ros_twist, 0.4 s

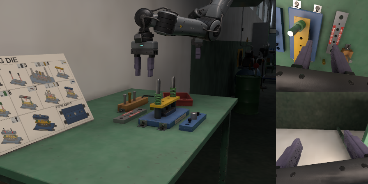R 245 -306 1067, 0 0 -100, 0 100 0, 94. L 400 588 1042, 1 1 -100, 98 -21 1, 43. Base. Camera 139 1605 1160, 27 -95 -18, -96 -27 0

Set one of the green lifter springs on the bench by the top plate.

right_twist: {linear: {x: 0.000, y: 0.000, z: 0.000}, angular: {x: 0.00, y: 0.00, z: 0.00}}
right_gripper: {position: 0.094}
left_twist: {linear: {x: -0.141, y: 0.074, z: -0.008}, angular: {x: 0.00, y: 0.00, z: 0.00}}
left_gripper: {position: 0.043}
cmd_vel: {linear: {x: 0.000, y: 0.000}, angular: {z: 0.000}}
